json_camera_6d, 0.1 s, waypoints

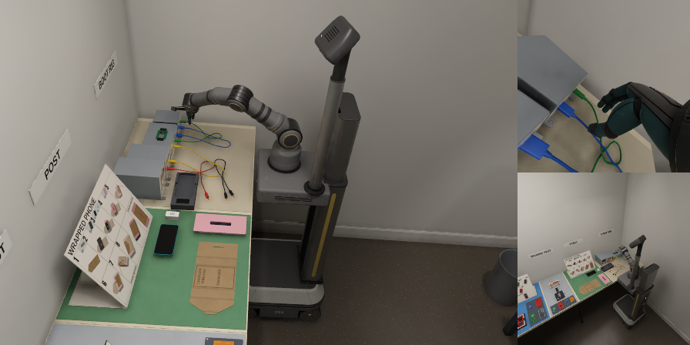R -333 -258 2148, -14 70 70, 8 -69 72, 31, tips 13 17 105, 20 61 105, 6 61 105. Base. Camera 1314, 8 -76 -65
{"arm": {"position": [-0.333, -0.258, 2.148], "rotation": [-0.986, -0.161, -0.040, 0.084, -0.693, 0.716], "gripper": 0.031, "thumb": [0.013, 0.017, 0.105], "index": [0.020, 0.061, 0.105], "middle": [0.006, 0.061, 0.105]}, "base": [0.000, 0.000, 0.000]}

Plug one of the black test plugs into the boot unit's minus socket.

{"arm": {"position": [-0.323, -0.258, 2.141], "rotation": [-0.987, -0.155, -0.041, 0.053, -0.555, 0.830], "gripper": 0.027, "thumb": [0.013, 0.019, 0.105], "index": [0.020, 0.060, 0.105], "middle": [0.005, 0.061, 0.105]}, "base": [0.000, 0.000, 0.000]}
